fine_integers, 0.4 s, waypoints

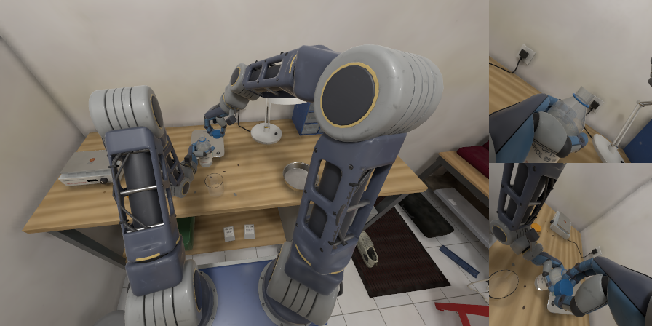R 648 28 252, 0 0 -100, 48 88 0, 21, tips 11 21 104, 20 55 105, 4 54 105, -9 36 47. L 709 70 142, 50 -87 -6, -87 -50 1, 25, tips 13 -18 103, 17 -60 104, 3 -52 104, -11 -58 101. Camera 140 -9 659, 66 -8 -75, -12 -99 0
64823,2829,25248,7786,30403,-14,2066,1098,2139,10423,2036,5488,10539,412,5442,10505,-867,3617,4692,70904,6970,14214,16360,-9407,15400,2493,1274,-1823,10281,1686,-5972,10396,309,-5180,10408,-1069,-5757,10111

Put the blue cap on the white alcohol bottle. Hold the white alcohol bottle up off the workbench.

67755,6379,24667,3988,31188,204,562,1493,5328,9021,1745,3671,9798,428,3943,9809,-864,3550,4745,70913,6979,14229,16375,-9416,15386,955,1517,-4600,9534,1675,-4449,10086,351,-4215,10053,-998,-5232,9969
